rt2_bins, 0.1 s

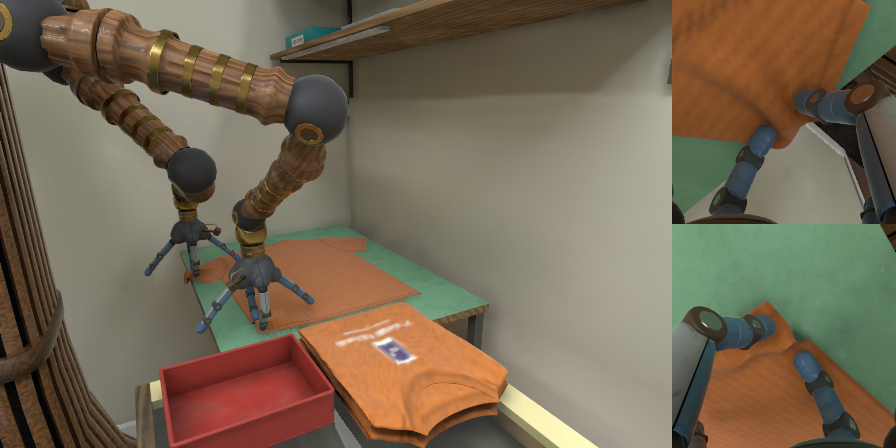R 436 -81 839, 0 0 -100, -4 100 0, 32, tips 0 -25 179, 146 0 158, 0 27 178, -146 0 157. L 335 368 839, 0 0 -100, 0 -100 0, 33, tips 0 27 179, 146 0 158, 0 -25 179, -146 0 157. Base. Camera 207 -1065 1377, 40 87 -28, 90 -43 -3

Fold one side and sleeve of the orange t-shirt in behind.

0 128 129 128 128 128 128 224 128 129 128 128 128 128 128 127 128 128 128 128 128 128 128 128 128 128 223 128 127 128 128 128 128 128 129 128 128 128 128 128 128 128
